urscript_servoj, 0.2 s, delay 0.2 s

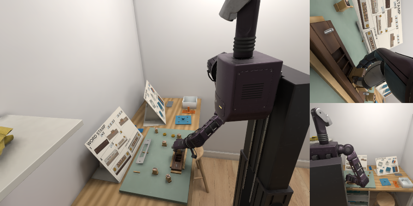R joints -23 23 -31 104 -47 -69 58, 268 -226 65, -1 -48 -88, 97 -21 10, 19, tips 13 22 104, 19 53 105, 5 54 104, -9 35 48, -18 35 43. Torso joints 889. Base. Camera 324 617 835, 6 -89 -45, -99 -1 -11
servoj([-0.4058, 0.4033, -0.5389, 1.8136, -0.8173, -1.2031, 1.0208])
rq_move(196)
set_thumb([0.013, 0.022, 0.104])
set_index([0.019, 0.053, 0.105])
set_middle([0.005, 0.054, 0.104])
set_ring([-0.009, 0.035, 0.048])
set_little([-0.018, 0.035, 0.043])
set_torso([0.889])
set_base([0.000, 0.000, 0.0000])

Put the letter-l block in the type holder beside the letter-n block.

servoj([-0.4254, 0.3990, -0.5141, 1.8382, -0.8056, -1.1961, 0.9921])
rq_move(242)
set_thumb([0.014, 0.040, 0.098])
set_index([0.018, 0.043, 0.102])
set_middle([0.005, 0.048, 0.102])
set_ring([-0.009, 0.036, 0.047])
set_torso([0.888])
